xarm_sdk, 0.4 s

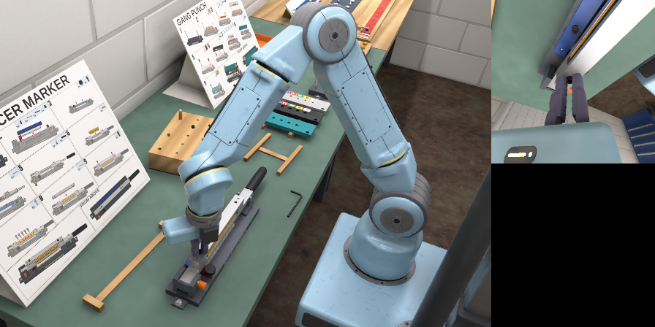R 396 250 946, 0 0 -100, -66 -76 0, 9. Base. Camera 85 862 1717, 28 -73 -62, -90 -42 9
arm.set_servo_cartesian([395.9, 249.7, 946.0, -179.8, 0.0, -40.9])
arm.set_gripper_position(102)
base.move(0.0, 0.0, 0.0)

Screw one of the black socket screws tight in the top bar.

arm.set_servo_cartesian([394.7, 253.3, 945.9, -179.9, 0.1, -94.0])
arm.set_gripper_position(5)
